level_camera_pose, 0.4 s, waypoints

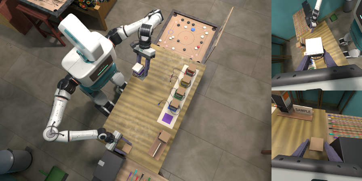R -160 1395 28, 55 77 -34, -52 0 -85, 71. L -32 1026 466, -12 83 -55, -73 30 61, 51. Base. Camera 1416, -7 95 32, 100 7 0
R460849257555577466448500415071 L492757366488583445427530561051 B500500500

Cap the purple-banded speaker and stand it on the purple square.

R460849257555577466448500415065 L492756366488583445427530561042
